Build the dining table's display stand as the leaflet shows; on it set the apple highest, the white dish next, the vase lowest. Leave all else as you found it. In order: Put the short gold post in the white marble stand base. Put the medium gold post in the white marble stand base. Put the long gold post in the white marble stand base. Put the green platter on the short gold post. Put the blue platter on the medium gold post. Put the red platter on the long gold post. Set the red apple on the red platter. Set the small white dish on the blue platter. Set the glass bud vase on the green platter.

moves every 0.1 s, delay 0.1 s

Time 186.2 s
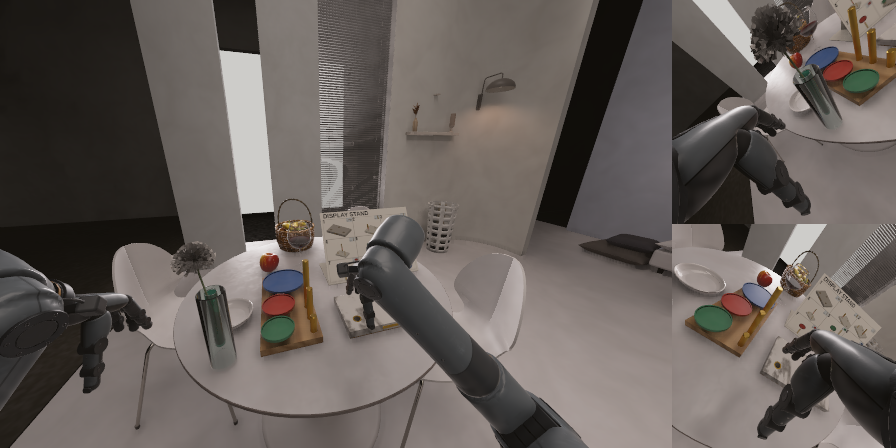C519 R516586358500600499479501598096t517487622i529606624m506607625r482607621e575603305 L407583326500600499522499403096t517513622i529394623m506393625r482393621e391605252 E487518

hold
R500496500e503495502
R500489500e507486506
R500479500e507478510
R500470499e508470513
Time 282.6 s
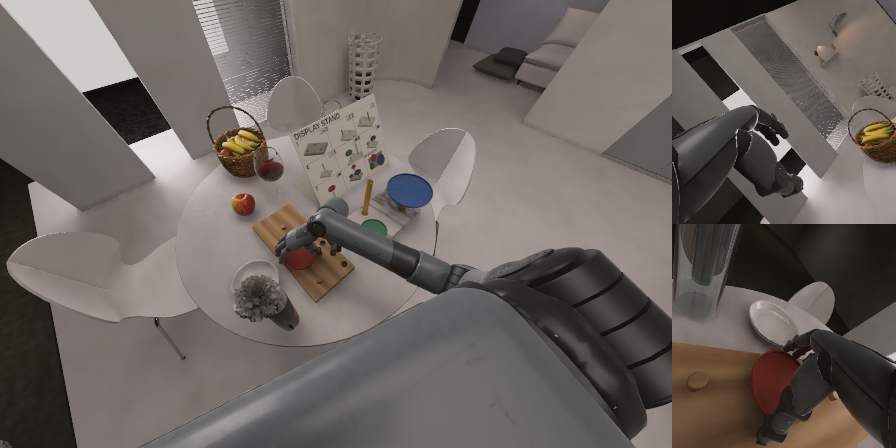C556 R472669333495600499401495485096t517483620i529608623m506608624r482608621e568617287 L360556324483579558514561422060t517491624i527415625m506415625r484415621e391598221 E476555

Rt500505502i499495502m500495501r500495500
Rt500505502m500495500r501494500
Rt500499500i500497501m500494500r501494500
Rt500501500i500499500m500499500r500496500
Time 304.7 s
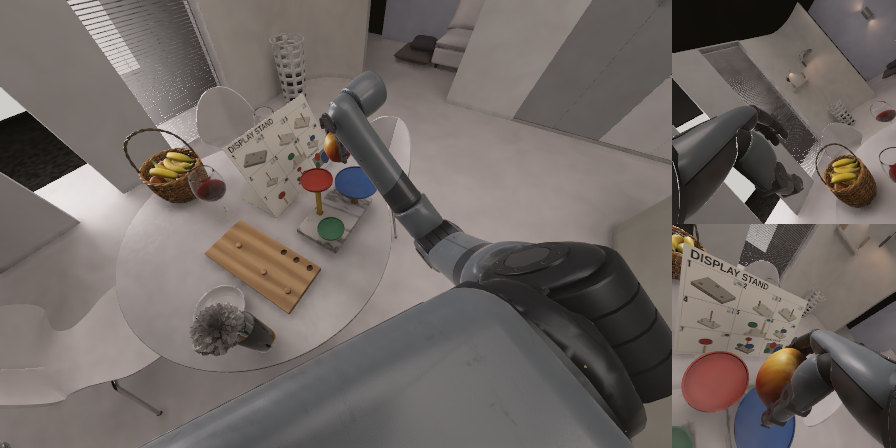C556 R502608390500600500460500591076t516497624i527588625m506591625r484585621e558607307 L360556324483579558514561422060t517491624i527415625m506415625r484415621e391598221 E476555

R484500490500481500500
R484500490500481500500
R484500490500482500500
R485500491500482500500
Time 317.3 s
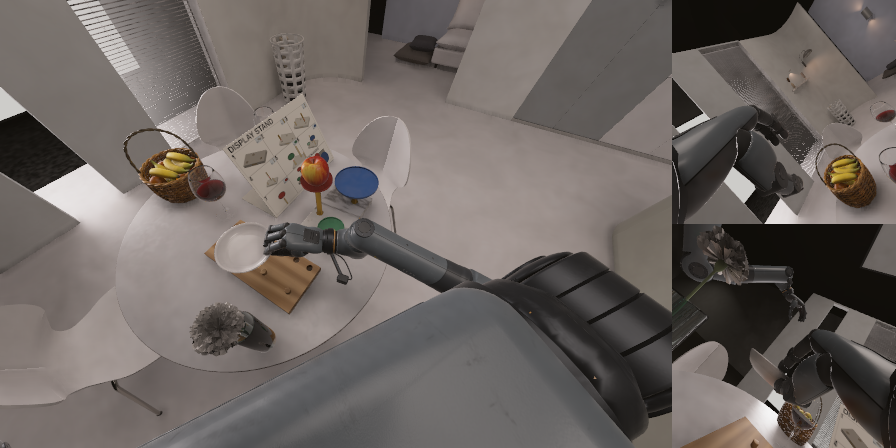C556 R464626320418557508443418500000t518538622i524554624m506552623r486558620e593609271 L360555324483579558514561422060t517491624i527415625m506415625r484415621e391598221 E476555

R534471529500506501500e520484498
R535472529500507501500
R535473530500507501500
R535473530500507501500
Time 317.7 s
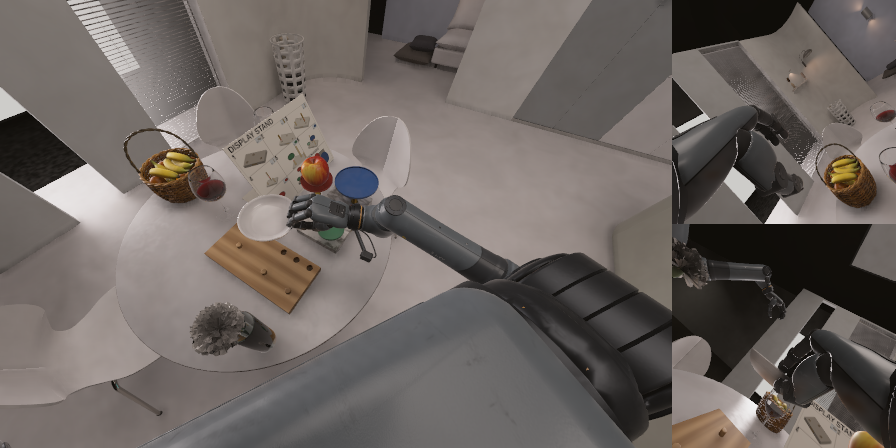C556 R480614332419557515444418505000t518538622i524554624m506552623r486558620e601603270 L360556324483579558514561422060t517491624i527415625m506415625r484415621e391598221 E476555

R535473530500507500500
R535475530500507500500e511488497
R535476531500508501500e509489498
R536476532500508501500
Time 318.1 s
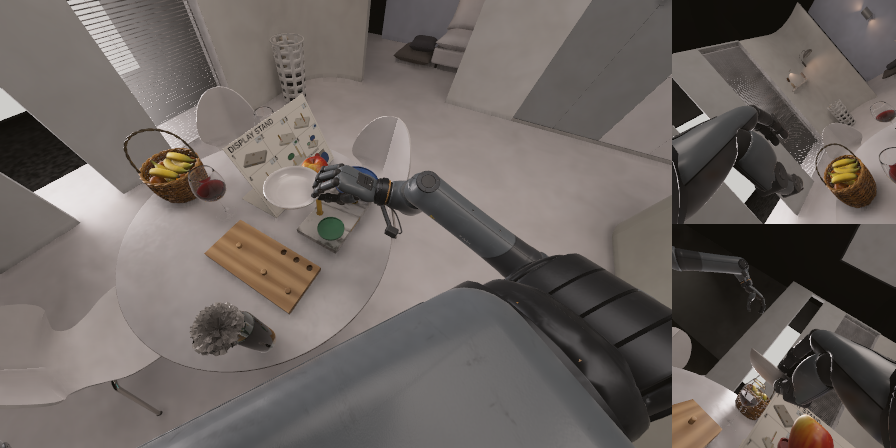C556 R495603346421557524444418511000t518538622i524554624m506552623r486558620e606597268 L360556324483579558514561422060t517491624i527415625m506415625r484415621e391598221 E476555

R536477532501508501500
R536479531501509501500
R536481532500511500500e508490500
R536485533500512500500e509487502
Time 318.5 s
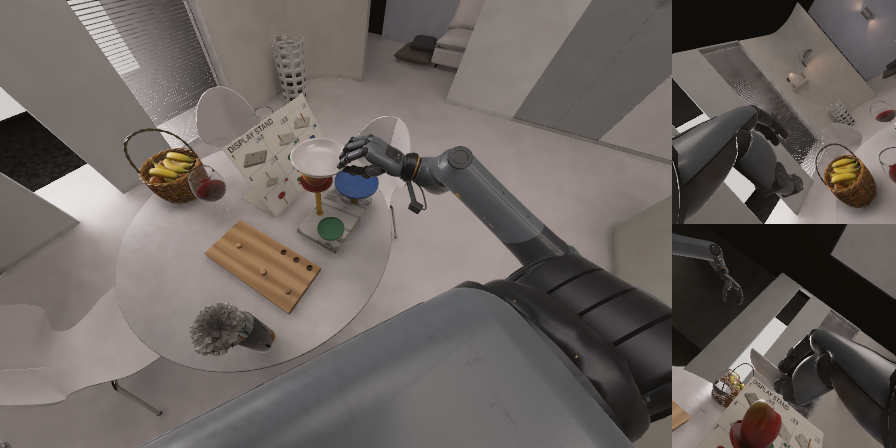C556 R512593360425556534446418518000t518538622i524554625m506552623r486558620e609594268 L360556324483579558514561422060t517491624i527415625m506415625r484415621e391598221 E476555

R535490534500513501500
R533501532500515501500
R527513528501517500500
R519527522501517500500
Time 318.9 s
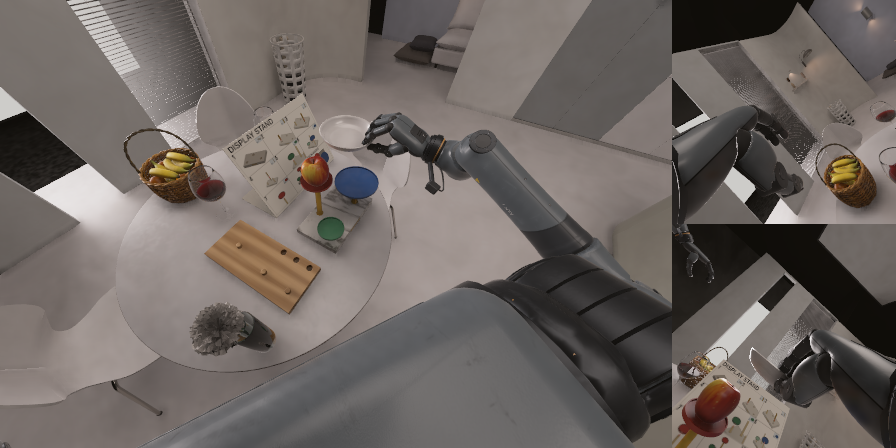C556 R527592375433557548452418530000t518538622i524554625m506552623r486558620e610591267 L360555324483579558514561422060t517491624i527415625m506415625r484415621e391598221 E476555

R511539515501516500500
R503548508500514500500e490516490
R499551503500511500500e483524488
R498549500501508500500e474532485
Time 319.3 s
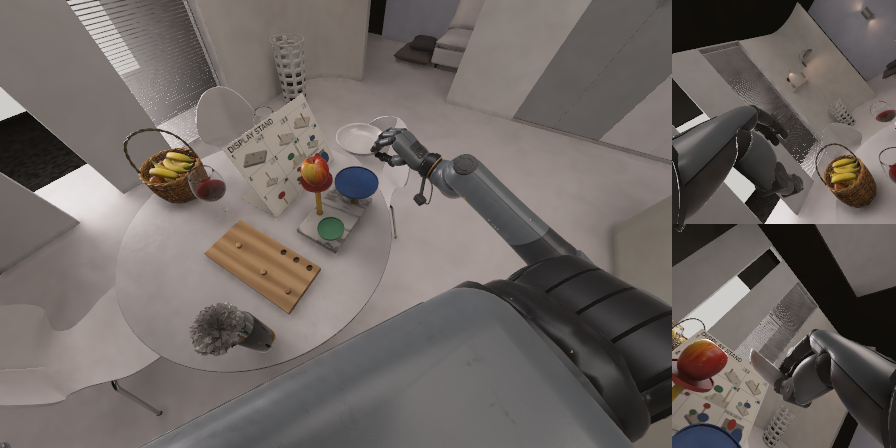C556 R532609381446557562459418539000t518538622i524554625m506552623r486558620e606598263 L360555324483579558514561422060t517491624i527415625m506415625r484415621e391598221 E476555

R497543499501505500500e468534485
R497534499500503500500
R498526499
R499516499
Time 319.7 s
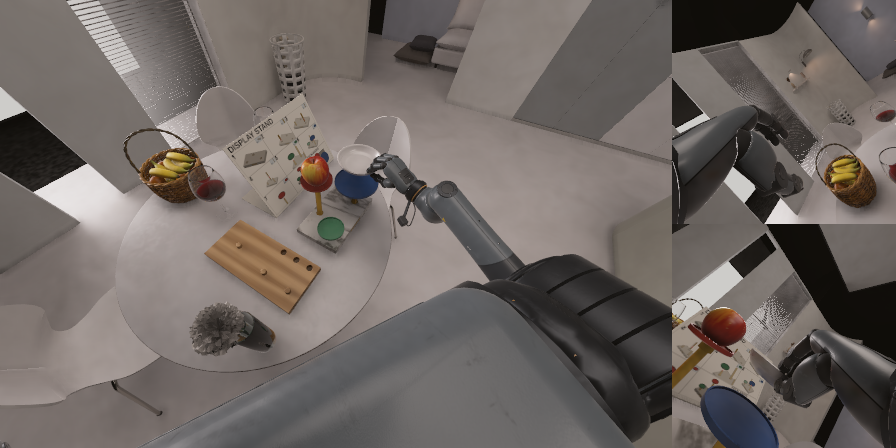C556 R531627381450557566462418542000t518538622i524554625m506552623r486558620e594610258 L360555324483579558514561422060t517491624i527415625m506415625r484415621e391598221 E476555

R500509499
R500504499
hold
hold
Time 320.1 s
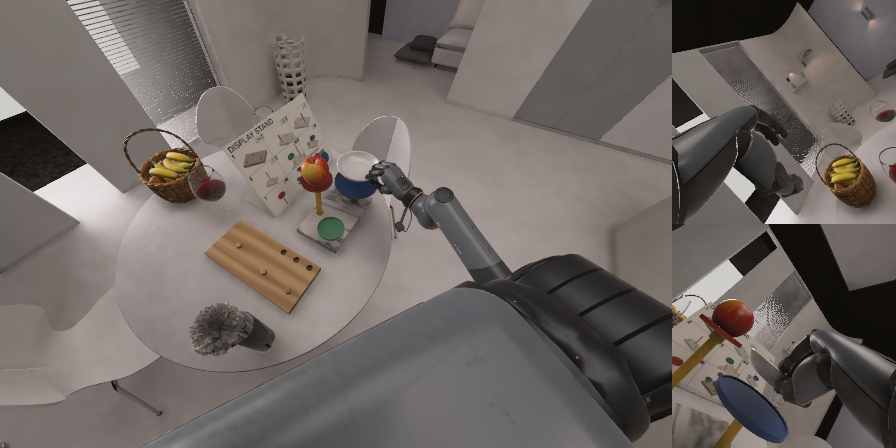C556 R531631381450557566462418542000t518538622i524554625m506552623r486558620e591612257 L360555324483579558514561422060t517491624i527415625m506415625r484415621e391598221 E476555

R500499500
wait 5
R501498499
hold
R500499500
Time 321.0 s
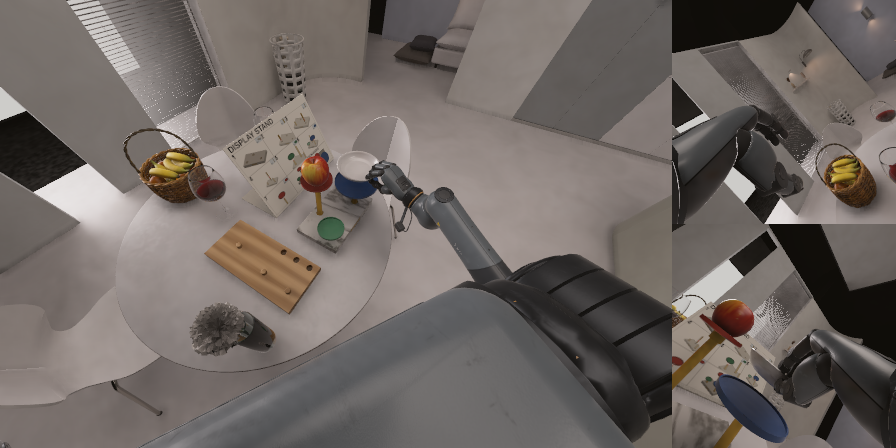C556 R531631381450557566461418542000t518538622i524554625m506552623r486558620e592612257 L360555324483579558514561422060t517491624i527415625m506415625r484415621e391598221 E476555

hold
hold
R500503500501500500500
R500508500
R499513500
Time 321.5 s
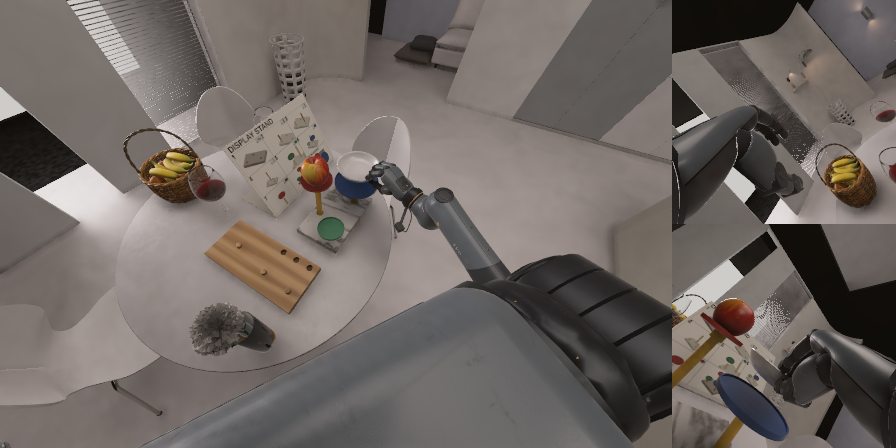C556 R531633381451557566461418542000t518538622i524554625m506552623r486558620e590613257 L360555324483579558514561422060t517491624i527415625m506415625r484415621e391598221 E476555

R499517500
R499517501
R500515500
R500510500
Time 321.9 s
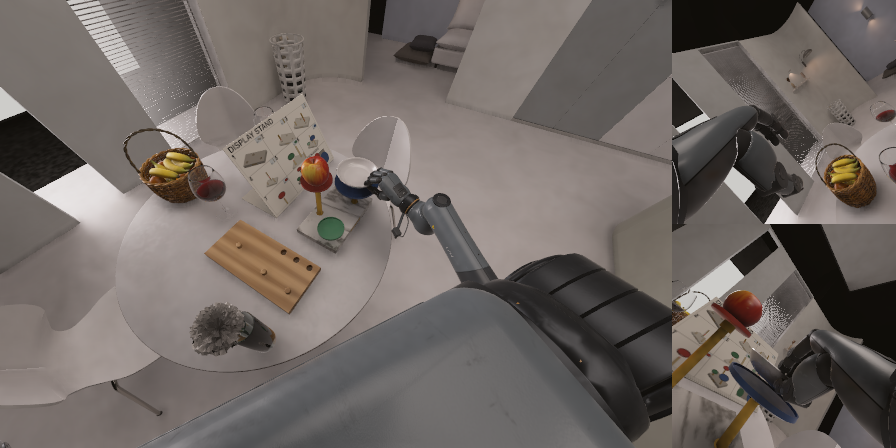C556 R530640381451557566461418541000t518538622i524554625m506552623r486558620e583617257 L360555324483579558514561422060t517491624i527415625m506415625r484415621e391598221 E476555

R500506500
R500503500
Rt501518493i499486494m500495497
R499499500t500506498i500495498m500498499r500499500
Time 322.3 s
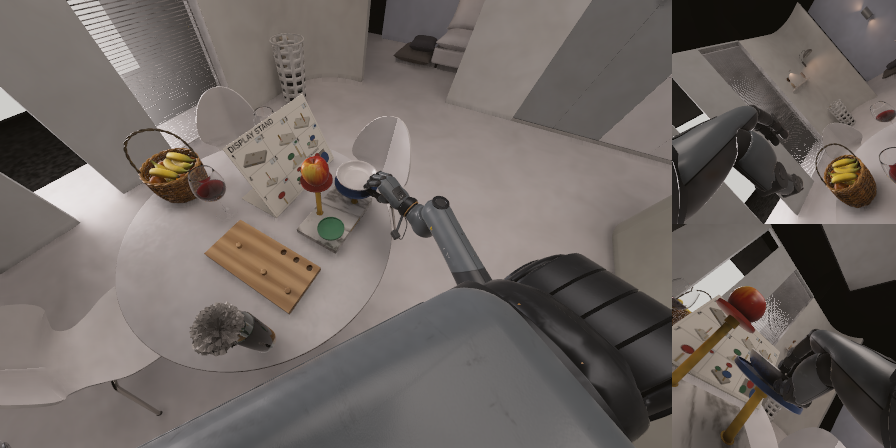C556 R530642382450557566461418541000t518538622i524554625m506552623r486558620e582618257 L360555324483579558514561422060t517491624i527415625m506415625r484415621e391598221 E476555

R499498500t500499500i500501500m500501500r500501500
R499496501t500499500i500501500m500501500r500502500
R498496501t500498500i500501500m500502500r500502500
R499497501i500501500m500502500r500502500
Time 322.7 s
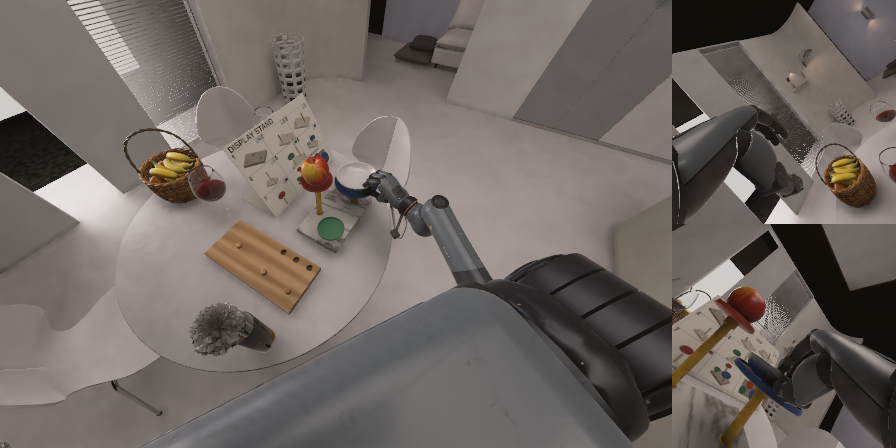C556 R530641382450556566461418541004t518535622i524557625m506554624r486560621e582617257 L360555324483579558514561422060t517491624i527415625m506415625r484415621e391598221 E476555

Rt500495500i501507499m500508500r500505500
R502499498t500490500i501512499m500510500r499506500
R504498495t499489501i501508500m500509501e505497495
R507497491t499494501r500502500e507496491
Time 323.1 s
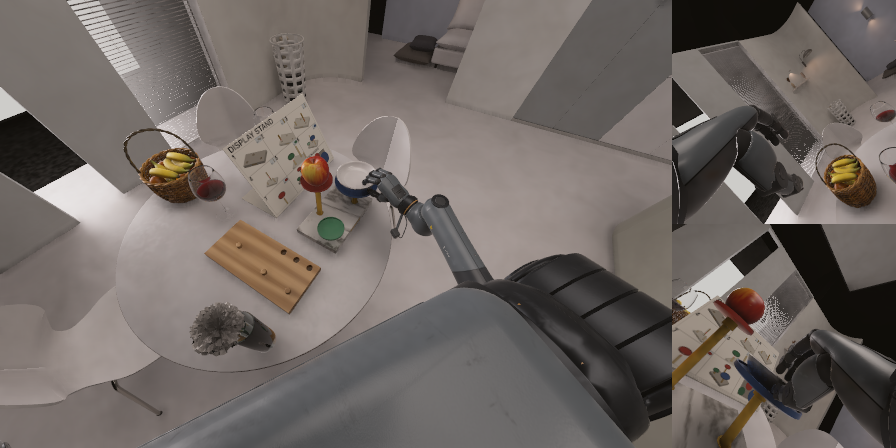C556 R531640381450556566461418541021t517527623i525567624m506564624r486566621e583617257 L360556324483579558514561422060t517491624i527415625m506415625r484415621e391598221 E476555

R510495487t500499501e507496487
R512495485t500501501i500499500m500501500e506496484
R512494485t500502500e506495485
R510495488t500502500
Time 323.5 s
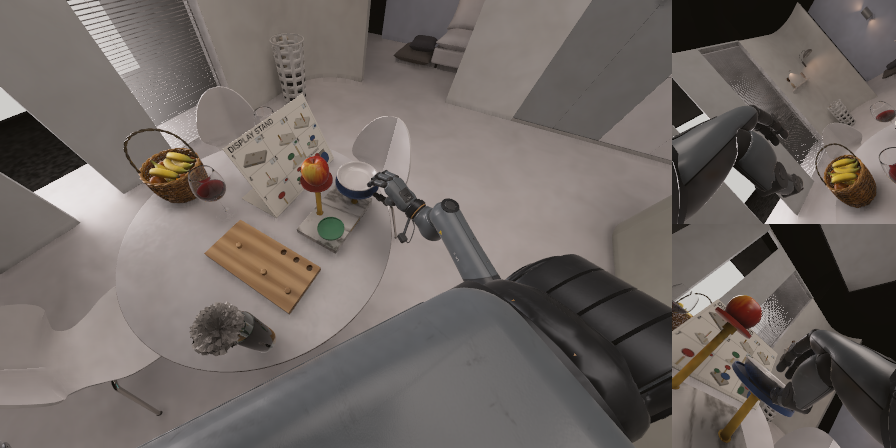C556 R535638375450556566461418541023t517526624i525566625m506566625r486566621e586615250 L360555324483579558514561422060t517491624i527415625m506415625r484415621e391598221 E476555

R508496491
R505498495
R502499498
hold
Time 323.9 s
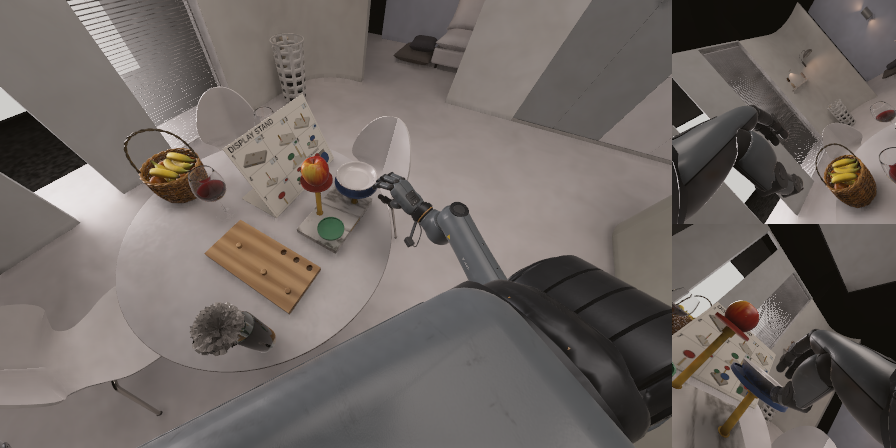C556 R538637373450556566461418541022t517527623i525566625m506566625r486566621e587614247 L360556324483579558514561422060t517491624i527415625m506415625r484415621e391598221 E476555

hold
hold
hold
hold
R499500498498499501500
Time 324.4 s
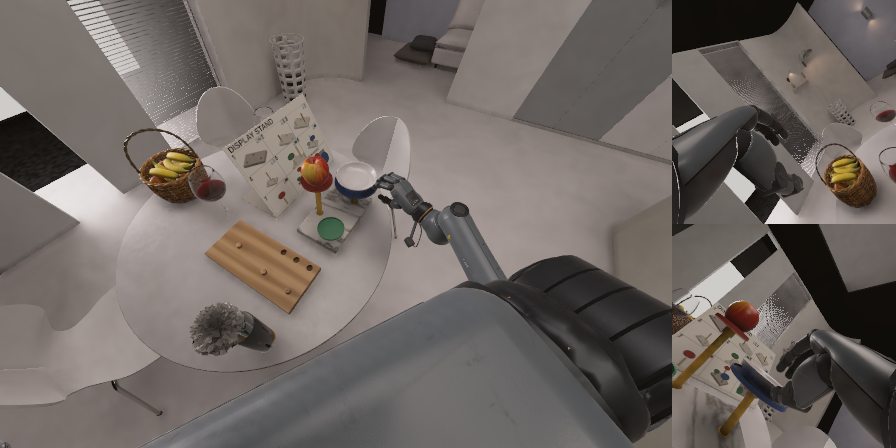C556 R538637373450556566461417541022t517528623i525566625m506566625r486566621e587614247 L360556324483579558514561422060t517491624i527415625m506415625r484415621e391598221 E476555

R498499497495498502500
R496500494492496503500
R493501490489494504500t500497500i500503500m500503500r500503500
R488502485486493506500t500496500i500504500m500504500r500504500
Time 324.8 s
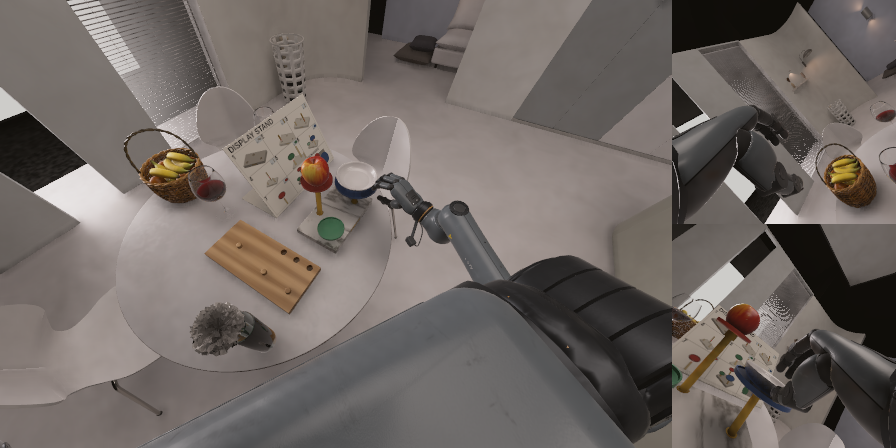C556 R536637370446560559462420547022t517527623i525566625m506566625r486566621e593610249 L360556324483579558514561422060t517491624i527415625m506415625r484415621e391598221 E476555

R483502480485493506500t500497500i500502500m500503500r500503500
R479504476485493506500t500494500i501506500m500506500r499506500e523481504
R476505473485493506500t500498500i500502500m500502500r500502500
R475506470485493506500t500493500i501507500m500507500r499507500
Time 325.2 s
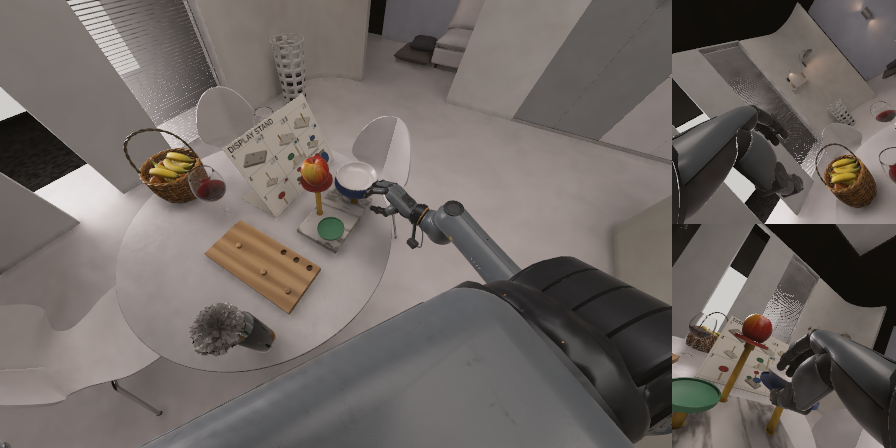C556 R528638361435565538464429560032t517522624i526571625m506572625r485572621e602602251 L360555324483579558514561422060t517491624i527415625m506415625r484415621e391598221 E476555

R473505468485493506500t500498500i500501500m500502500r500501500
R472505466485492506500t500493500i501506500m500507500r499506500
R470506465484492506500t500498500i500501500m500501500r500501500e512486511
R470506464485493506500t500493500i501507500m500506500r499507500e510487513
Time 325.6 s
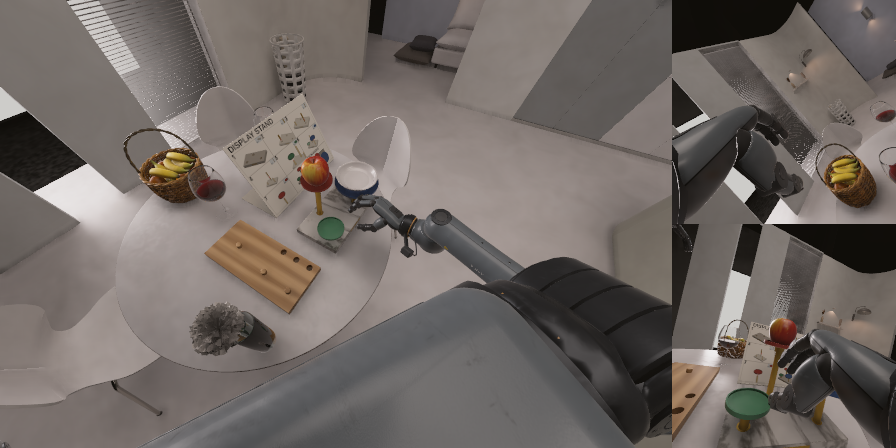C556 R515641346425565515463441571043t517517624i526576625m506577625r485576621e608596253 L360555324483579558514561422060t517491624i527415625m506415625r484415621e391598221 E476555

R469505464485493506500t500498500i500502500m500501500r500502500e507491513
R469505463485492506500t500493500i501507500m500506500r499507500e504495513
R470505463485492506500t500499500i500501500m500501500r500501500
R471505463485493506500t500494500i501506500m500507500r499506500
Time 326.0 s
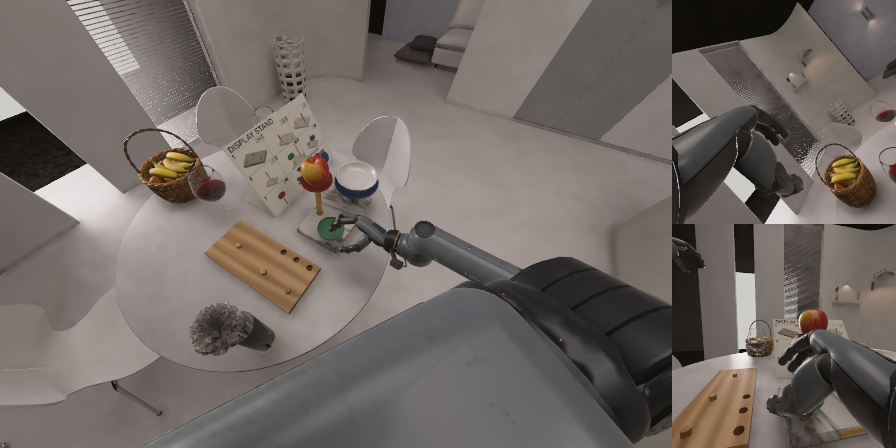C556 R501643329419558493460454579053t517512624i527582625m506581625r484582621e610594259 L360555324483579558514561422060t517491624i527415625m506415625r484415621e391598221 E476555

R470505463485492506500t500498500i500501500m500502500r500501500
R471504465485492505500t500493500i501507500m500507500r499507500
R472505465485492505500t500489500i501511500m500510500r499510500
R474505467485493506500t500488500i501512500m500512500r499512500
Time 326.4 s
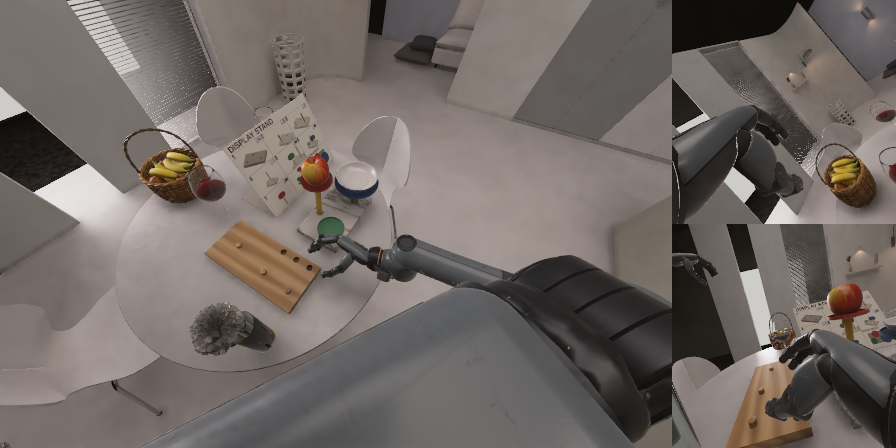C556 R488645312417547471454469583063t517507624i527587625m506587625r484587621e608596264 L360555324483579558514561422060t517491624i527415625m506415625r484415621e391598221 E476555

R475505468485493506500e489511510
R476504469485492506500e489511511
R478505472485492505500e487513507
R480506476485492505500e485515503
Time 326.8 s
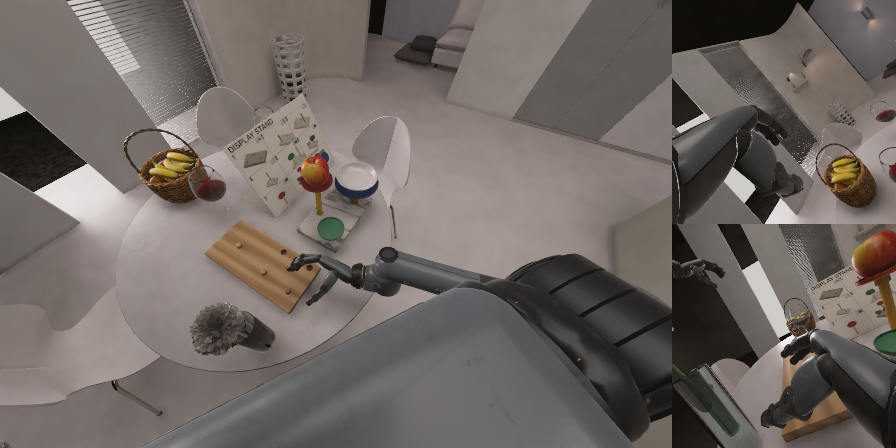C556 R477646298417530453447484583083t517497624i528597625m506597625r483597621e602602267 L360555324483579558514561422060t517491624i527415625m506415625r484415621e391598221 E476555

R482507478486493505500e484515502
R486507483487494505500
R489507487489494504500
R493506492492496503500
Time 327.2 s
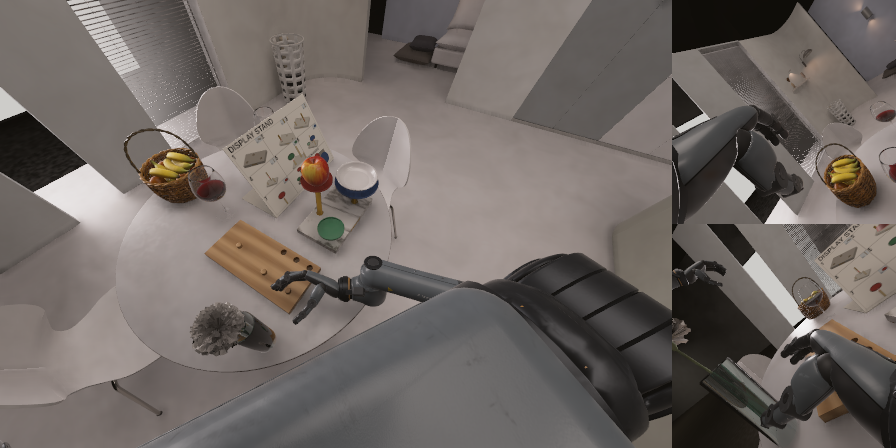C556 R469649288421512440440497580084t517496624i528597625m506597625r483597621e595608267 L360556324483579558514561422060t517491624i527415625m506415625r484415621e391598221 E476555

R496504496496498502500
R498502498
hold
hold
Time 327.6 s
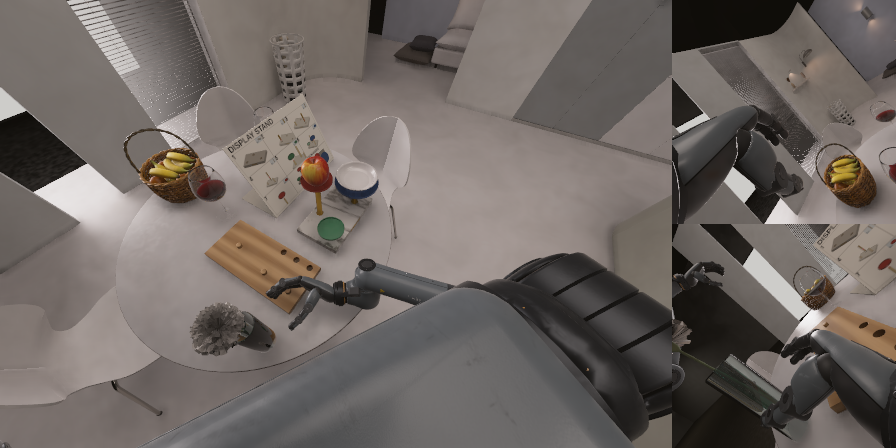C556 R468650286422507437437499578084t517496624i528597625m506597625r483597621e593610267 L360556324483579558514561422060t517491624i527415625m506415625r484415621e391598221 E476555

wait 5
R500501501
hold
R500500500
hold
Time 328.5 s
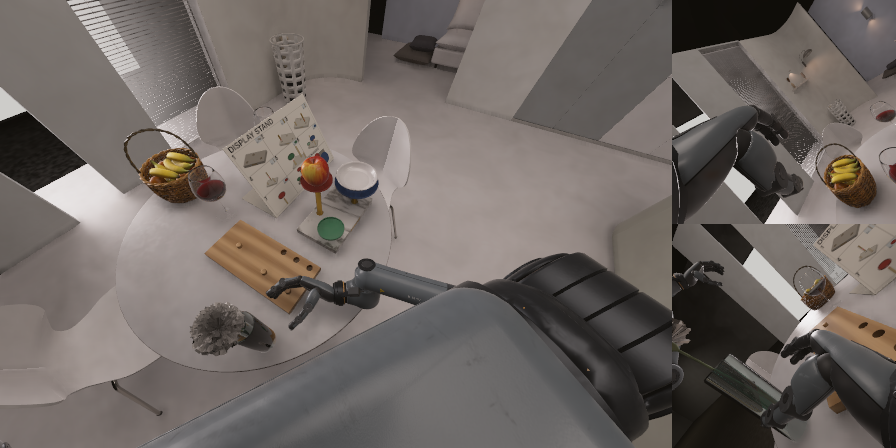C556 R468650287422507437437499578084t517496624i528597625m506597625r483597621e593610267 L360556324483579558514561422060t517491624i527415625m506415625r484415621e391598221 E476555

hold
R498501498499500500500
R495501495
R490502491
R485502488
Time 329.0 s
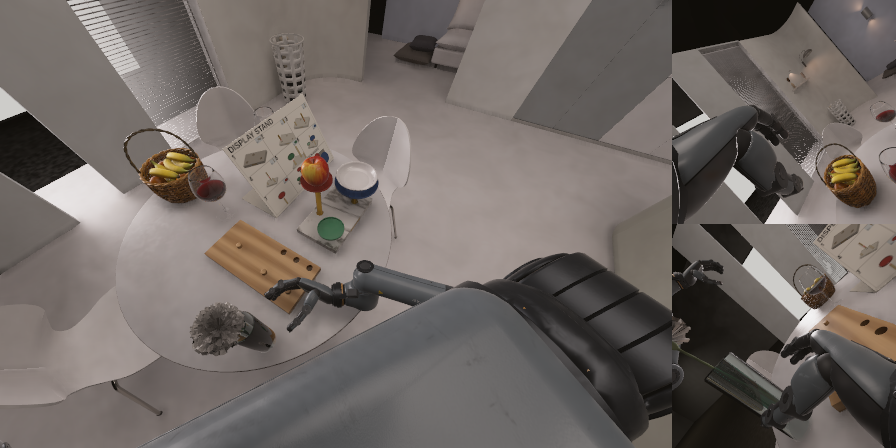C556 R465651284422507437437500578084t517496624i528597625m506597625r483597621e592611266 L360556324483579558514561422060t517491624i527415625m506415625r484415621e391598221 E476555

R483503486
R483502485
R483501486
R484501486500499499500e491504506
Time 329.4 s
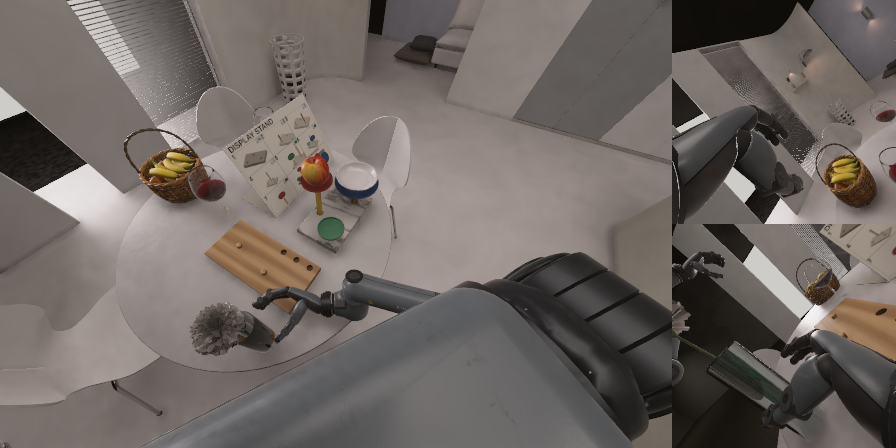C556 R458652278422507437437500578084t517496624i528597625m506597625r483597621e587614266 L360556324483579558514561422060t517491624i527415625m506415625r484415621e391598221 E476555

R485501487e492504507
R487500490500500500500e493504503
R491500492e494503501
R494500494t500503500i500498500m500498500r500497500e496502501
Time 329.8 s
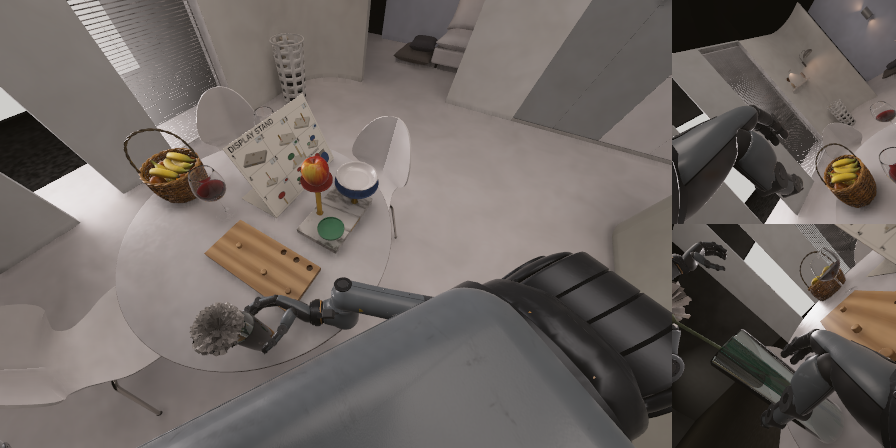C556 R452652274423507437437500577084t517497624i528597625m506597625r483597621e584616267 L360556324483579558514561422060t517491624i527415625m506415625r484415621e391598221 E476555

R496500497t500505500i500496500m500495500r500495500
R498499498
Rt500504500i500497500m500495500r500495500
R500500500t500504500i500496500m500495500r500495500
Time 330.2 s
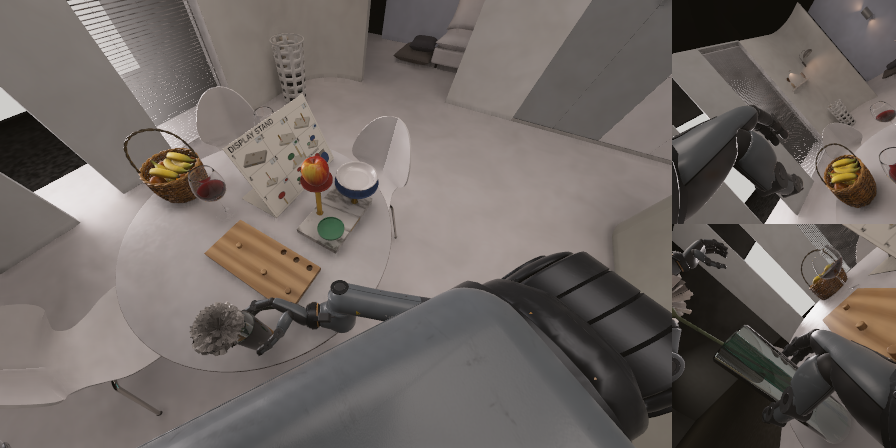C556 R451652273423507437437500577074t517502624i528593625m506592625r483592621e583616268 L360555324483579558514561422060t517491624i527415625m506415625r484415621e391598221 E476555

Rt500504500m500495500r500495500
Rt500504500i500497500m500495500r500495500
Rt500504500i500497500m500495500r500495500
Rt500504500i500496500m500495500r500495500
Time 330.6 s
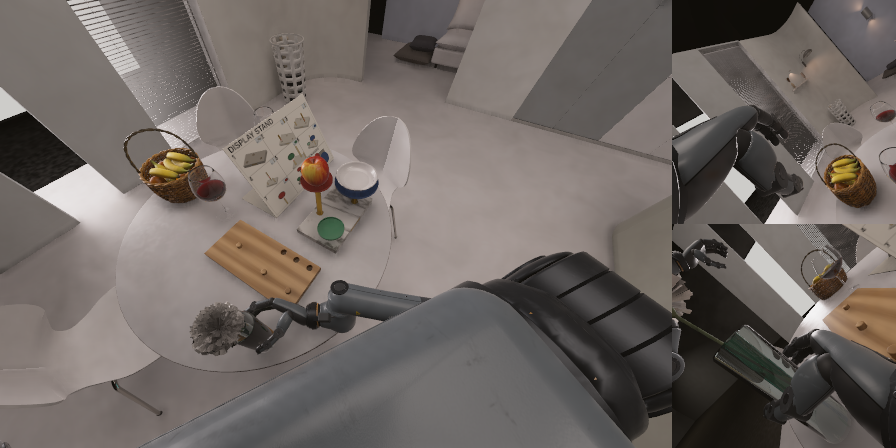C556 R451652273423507437437500577064t517506624i527588625m506586625r484585621e583616268 L360555324483579558514561422060t517491624i527415625m506415625r484415621e391598221 E476555

Rt500504500m500495500r500495500
Rt500499500i500496500m500495500r500495500
Ri500496500m500495500r500499500
Ri500496500m500498500
Ri500496500m500501500r500501500
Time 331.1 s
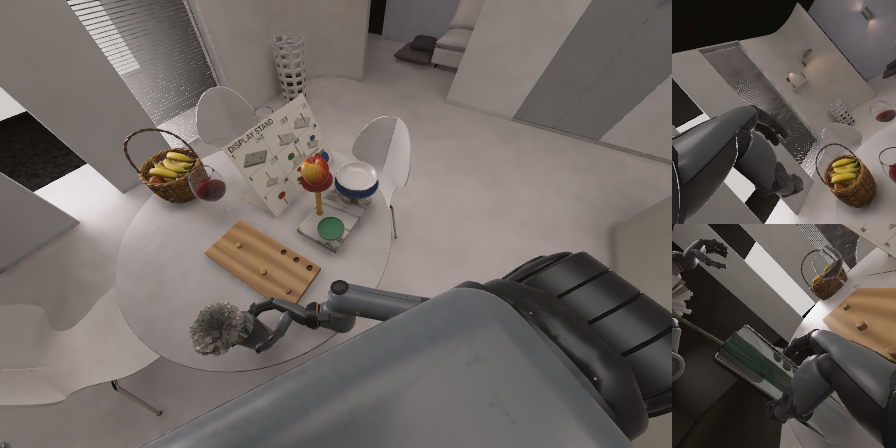C556 R451652273423507437437500577059t517505624i527582625m506580625r484582621e583616268 L360556324483579558514561422060t517491624i527415625m506415625r484415621e391598221 E476555

Ri500496500
Ri500495500
Ri500499500
Rt501513500i500494499m500496499r500498500
Rt501526498i499488498m500492498r500497500
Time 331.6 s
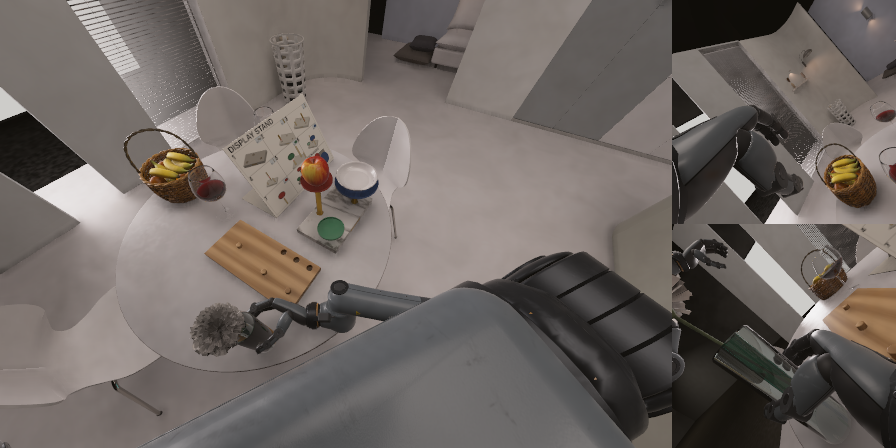C556 R451652273423507437437500577058t517505624i527579625m506581625r484582621e583616268 L360555324483579558514561422060t517491624i527415625m506415625r484415621e391598221 E476555

R500498500t502535494i499482496m500490497r500495500
R500496500i499482496m500491498
R500491500t503534494i498480496m500488498r500495499
R500487499t504533494
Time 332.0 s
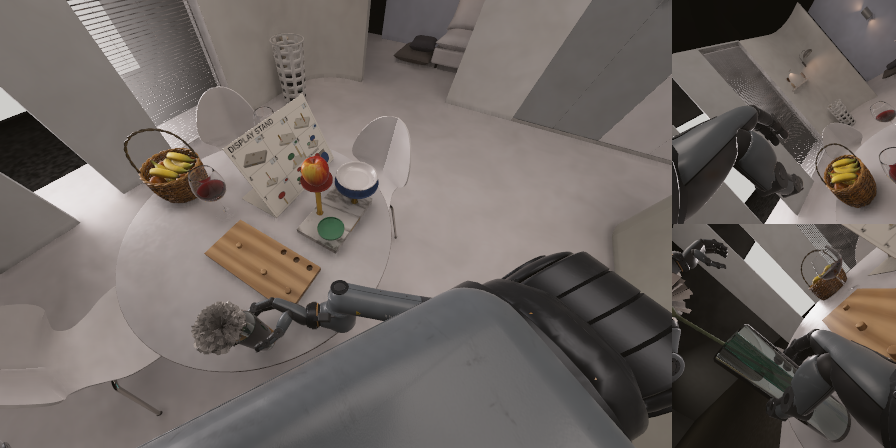C556 R451651273423507437437500577053t515510624i526578624m506580624r484582621e584616269 L360556324483579558514561422060t517491624i527415625m506415625r484415621e391598221 E476555

R500483500
R500482500
R500484500
R500488500
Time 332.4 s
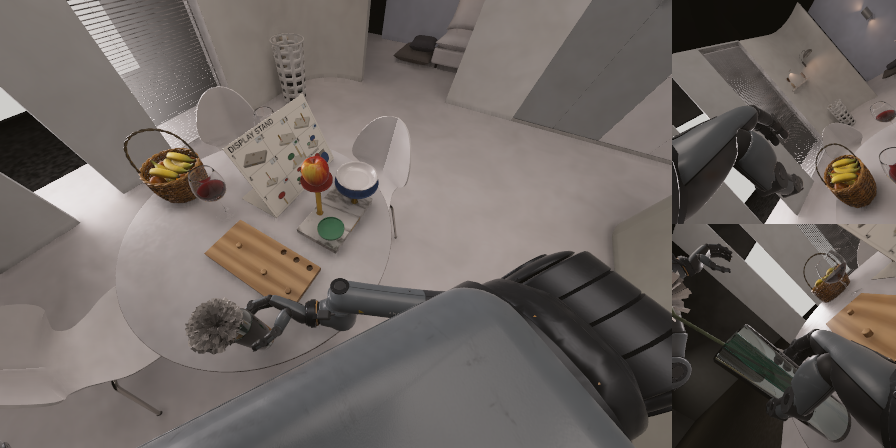C556 R451644273423507437437500577053t516509624i526578624m506579624r484581621e587613275 L360555324483579558514561422060t517491624i527415625m506415625r484415621e391598221 E476555

R500493499
hold
hold
hold
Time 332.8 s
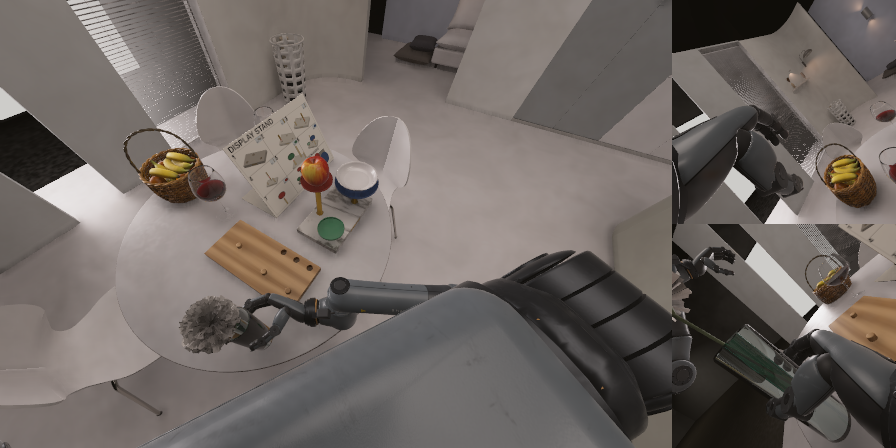C556 R451642272423507437437500577053t516509624i526578624m506579624r484581621e587612276 L360555324483579558514561422060t517491624i527415625m506415625r484415621e391598221 E476555

R502498505
R505496511500501500500
R510494522500503500500t505533494
R515492531500507500500
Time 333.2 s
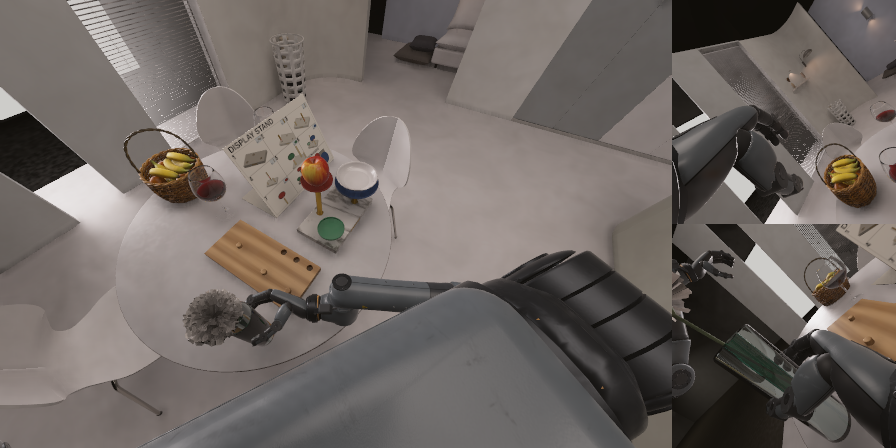C556 R453641278421507439438500579053t516509624i526578624m506579624r484581621e589611277 L360556324483579558514561422060t517491624i527415625m506415625r484415621e391598221 E476555

R520490538500511500500
R522489542500515500500
R524488544500518500500
R524487544500519501500
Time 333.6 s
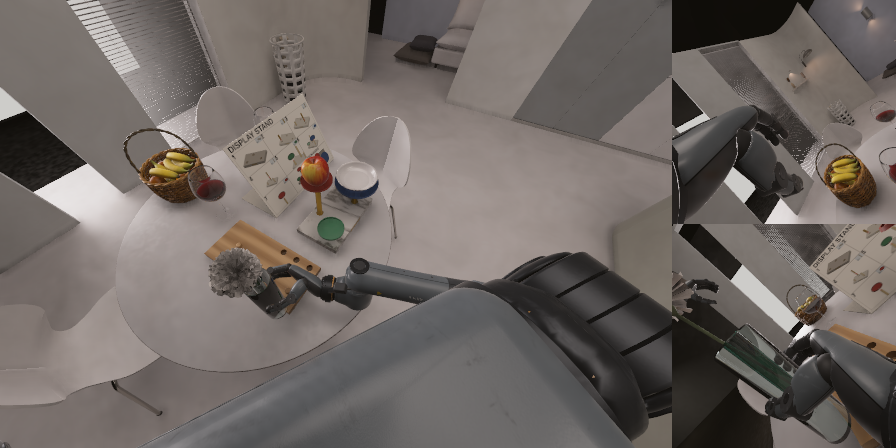C556 R462636296410507456456500590052t517510624i526578624m506579624r484581621e596607270 L360555324483579558514561422060t517491624i527415625m506415625r484415621e391598221 E476555

R525487545500519501500
R525487545500519500500
R525486544500520500500
R526486543499520501500
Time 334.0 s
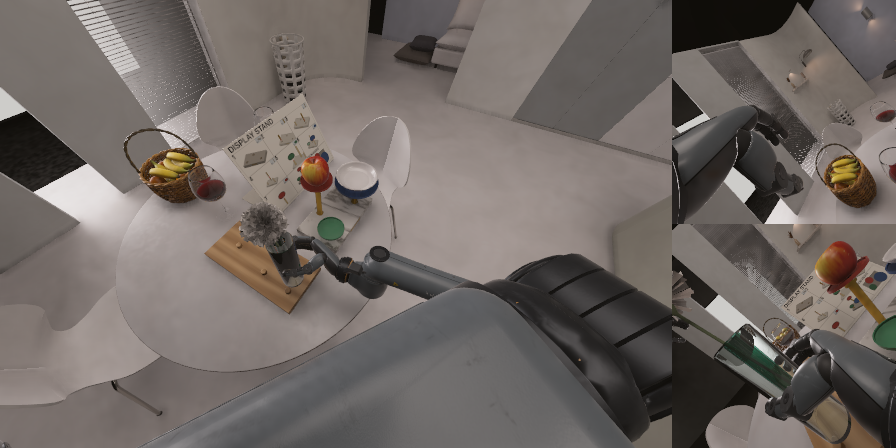C556 R473631317402507483483500599052t517510624i526578624m506579624r484581621e600605262 L360556324483579558514561422060t517491624i527415625m506415625r484415621e391598221 E476555

R525487541500519501500e501500487
R524487539500519500500e499501489
R523488537500520500500e497503491
R521489534500520500500e495505492
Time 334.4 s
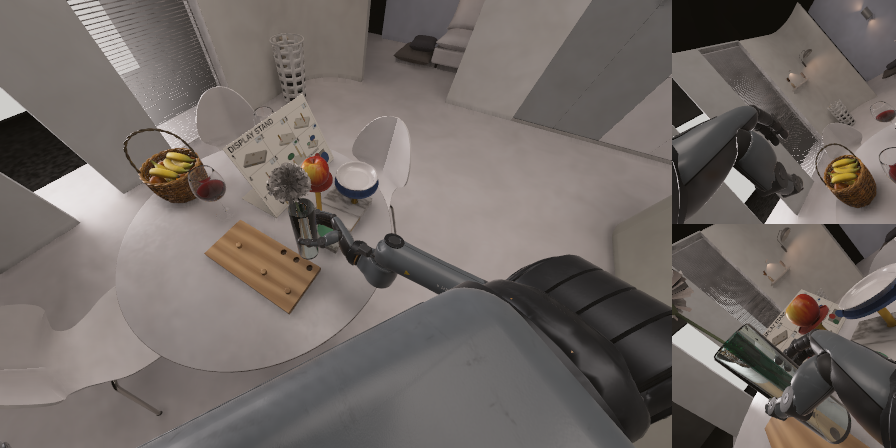C556 R484625335401507512512500599052t517510624i526578624m506579624r484581621e600605258 L360555324483579558514561422060t517491624i527415625m506415625r484415621e391598221 E476555

R518492528500518500500e492507492
R514494523500515501500e490508492
R509496515500511501500
R506498509500507500500
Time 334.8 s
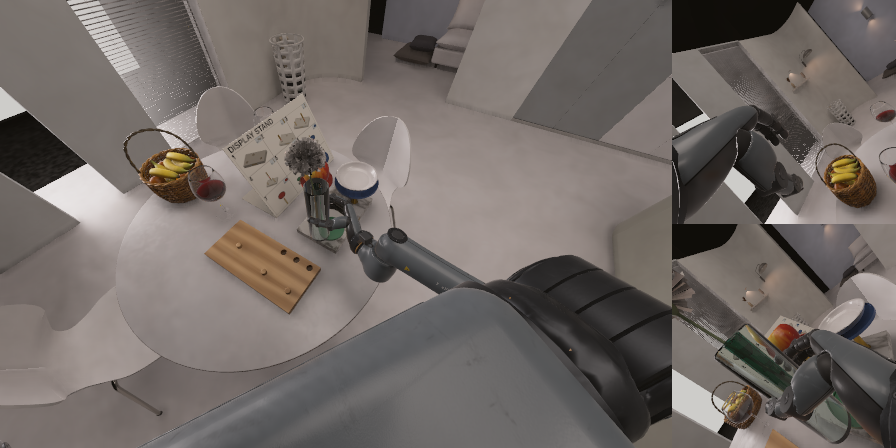C556 R491623346406507534534501594052t517510624i526578624m506579624r484581621e597607255 L360556324483579558514561422060t517491624i527415625m506415625r484415621e391598221 E476555

hold
hold
R500499500
hold
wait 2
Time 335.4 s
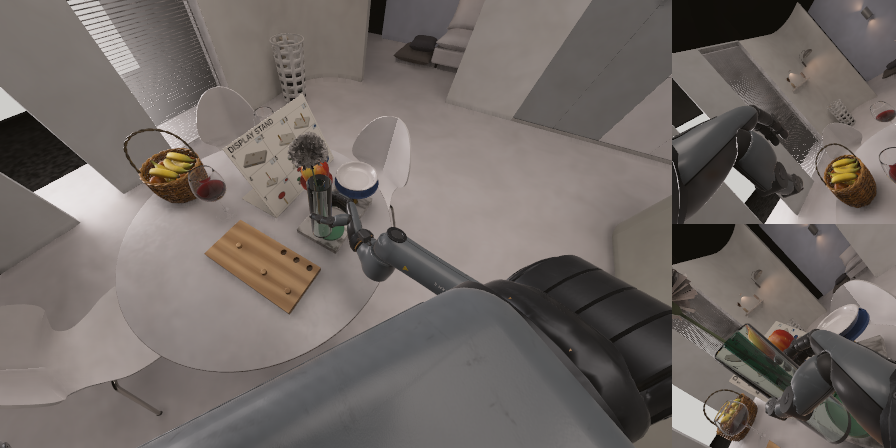C556 R491623347407507536536500593052t517510624i526578624m506579624r484581621e597608254 L360556324483579558514561422060t517491624i527415625m506415625r484415621e391598221 E476555

hold
R503499502499500499500
R506498506498500498500
R510496510496500497500
R514496513495500495500
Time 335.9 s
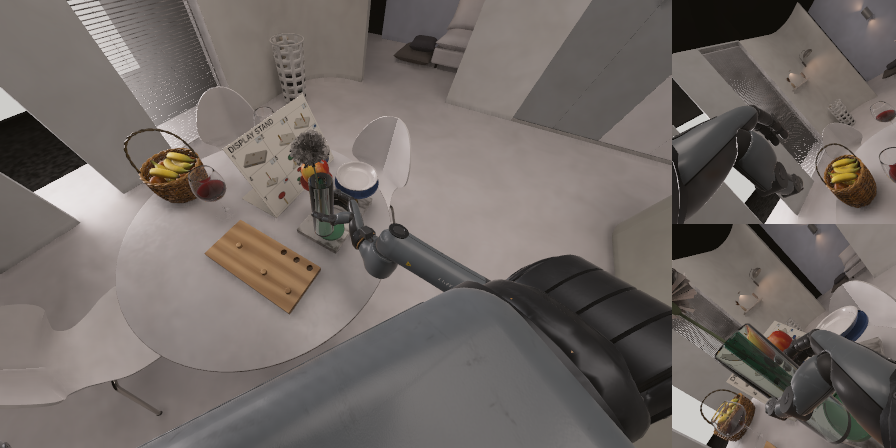C556 R494623350407511536536503593052t517510624i526578624m506579624r484581621e601604260 L360556324483579558514561422060t517491624i527415625m506415625r484415621e391598221 E476555

R514497513495500495500
R511500511495500496500
R507503507
R503506503499500499500
